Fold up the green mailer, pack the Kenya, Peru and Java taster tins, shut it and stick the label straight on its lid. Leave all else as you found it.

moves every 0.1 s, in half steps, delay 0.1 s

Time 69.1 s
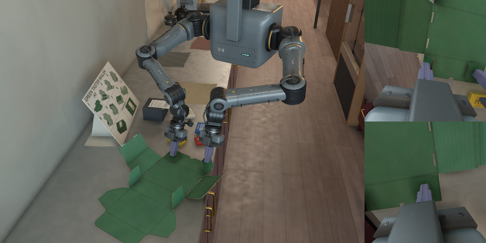C533 R480758579482595475418500557000e452668653 L516747553482595475418500557000e601667559

L473548521
R500502503 L486542511
R492474506 L494532505
R482440512 L497524502
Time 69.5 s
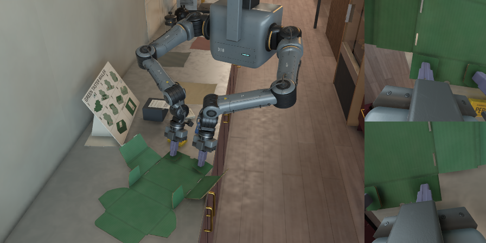C533 R480758579482595475418500557000e452668653 L511757557482595475418500557000e594673562

R468424518 L497514502
R465430520500496500540e470454527
R483454514506478501540
R504476505511456501540
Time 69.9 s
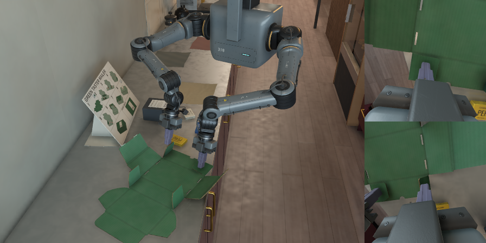C533 R474742583484595475414499551000e445658659 L511758557482595475418500557000e593674563

R514488499512446503540
R513490497512444503540
R513492497512446503540
R513492497512446503540 L501502502
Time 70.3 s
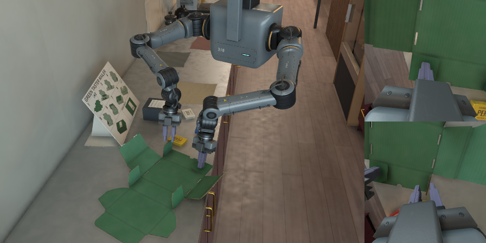C533 R477740582492597479401494511040e446655658 L511758557482595475418500557000e593674563

R514494499512446503540 L509474495
R516498498511446501540e515480480 L518440488e520464484
R518502493511444501500 L529424479e532452479
R517504492512444503500 L534430475499504498540e531440481
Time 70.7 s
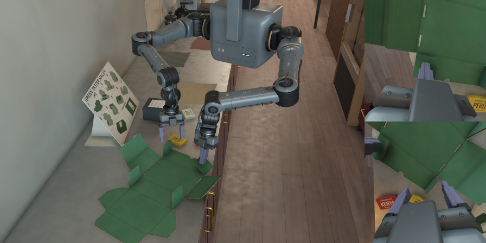C533 R480739582497599485404493474090e448652655 L513750555482595475418500557000e595670561

R519510492512446503500 L526454484497524493540e522444485
R521514491511446501500e535478464 L513474494493544488540e510446490
R520520489512446503500e543480461 L507486499492554486540e503456495
R520528487512448503500e548496457 L506486498492556486540
